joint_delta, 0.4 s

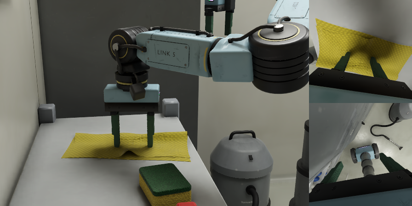R joints 88 13 -78 105 -89 102 -87, 356 11 1133, 0 0 -100, 0 -100 0, 110. L joints -43 64 41 108 71 -92 125, 250 563 974, -1 0 -100, 82 57 0, 60. Torso joints 390. Camera -294 1190 1314, 59 -76 -29, -79 -61 -1

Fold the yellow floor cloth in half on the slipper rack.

R500501500501500500500500 L504505517512512474510497
